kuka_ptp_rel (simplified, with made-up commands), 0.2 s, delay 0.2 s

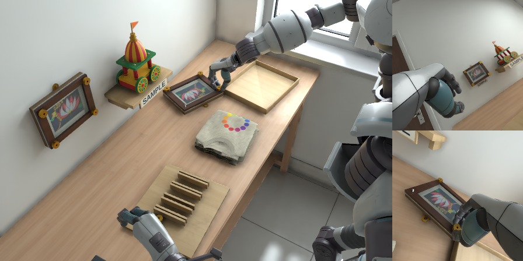R joints 102 62 -107 101 41 -47 73, 747 -372 54, 0 1 -100, 99 -16 0, 14, tips 22 42 152, 33 77 154, 8 75 153. L joints 122 113 -130 129 -81 -20 150, 533 472 248, 75 -15 -64, -63 13 -77, 24, tips 21 -35 153, 30 -80 155, 6 -80 155. Torso joints 490. Base. Camera 115 820 1112, 38 -60 -71, -85 -53 -1

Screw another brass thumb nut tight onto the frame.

R: PTP_REL {A1 -1.03, A2 -4.80, A3 2.52, A4 -3.20, A5 4.37, A6 -15.06, A7 17.63}
R: GRIP(0.0)
L: PTP_REL {A1 0.01, A2 0.20, A3 0.30, A4 0.21, A5 0.15, A6 0.16, A7 -0.14}
L: GRIP(24.3)
SET_torso({t1 -1.1})
